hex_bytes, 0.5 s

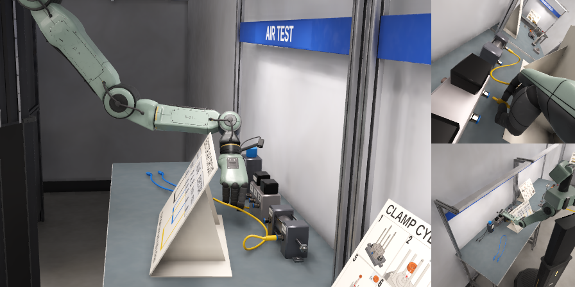R 80 525 1512, 2 100 9, 4 9 -100, 0, tips 24 42 129, 25 67 130, 8 55 75, -14 52 67. Base. Camera 565, 1 21 98, 100 -3 0

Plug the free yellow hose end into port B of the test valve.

85E7F17F07FA75F7F0FFF800800800800800800800800800800800800800800800
